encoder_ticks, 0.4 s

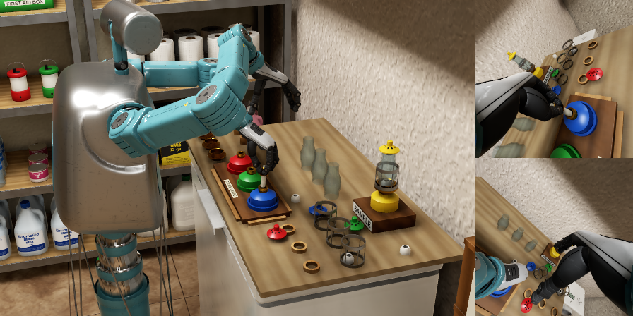R joints 135 51 -91 120 90 -89 69, 445 -193 347, 0 0 -100, 100 0 0, 96, tips 15 -12 123, 21 106 124, 4 106 125. L joints 95 -3 -88 97 52 -77 65, 426 -158 150, 4 1 -100, -79 62 -2, 1, tips 16 -39 124, 21 -55 125, 4 -56 126. Torso joints 295. Base. Camera -38 -1675 957, 22 87 -44, 97 -26 -2
3583,2632,1008,3418,3067,1037,2835,96,15,-12,123,21,106,124,4,106,125,3130,2009,1050,3155,2643,1170,2789,1,16,-39,124,21,-55,125,4,-56,126,295,0,0,2048

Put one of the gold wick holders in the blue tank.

3584,2632,1008,3418,3067,1037,2835,96,15,-12,123,21,106,124,4,106,125,3094,2005,1018,3145,2606,1187,2796,0,16,-46,122,20,-51,123,4,-51,124,295,0,0,2048
